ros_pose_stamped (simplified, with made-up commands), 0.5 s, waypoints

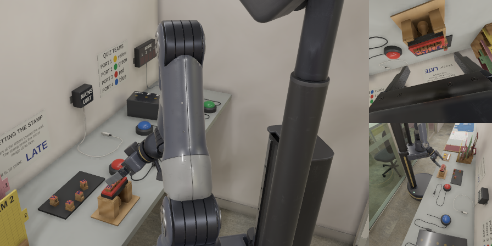R 190 -387 157, 60 -39 -70, 55 84 0, 110. Base. Camera 215 592 853, -20 -86 -48, -98 21 3
pose: {position: {x: 0.1899, y: -0.3872, z: 0.1574}, orientation: {x: 0.265, y: 0.883, z: -0.110, w: 0.372}}
gripper: {position: 0.1100}
base: {forward: 0.0000, left: 0.0000, turn_left: 0.000}

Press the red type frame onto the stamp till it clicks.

pose: {position: {x: 0.1660, y: -0.3718, z: 0.2030}, orientation: {x: 0.264, y: 0.883, z: -0.109, w: 0.372}}
base: {forward: -0.0001, left: -0.0001, turn_left: 0.000}
